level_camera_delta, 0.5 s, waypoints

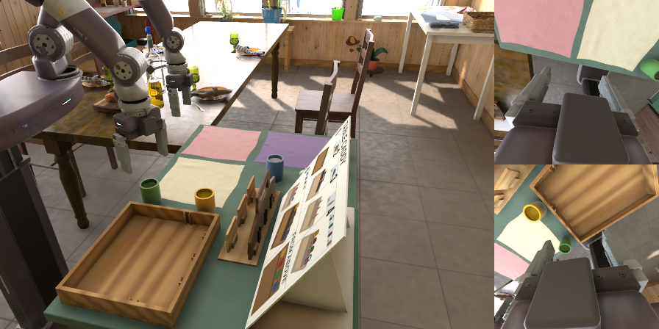R -252 446 770, 0 100 0, -65 0 -76, 94. L -233 490 1192, 0 100 0, -21 0 -98, 94. Base. Camera 1538, -1 52 85, 100 2 0

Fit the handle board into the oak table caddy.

R547514540500566500500 L500500500500500500500
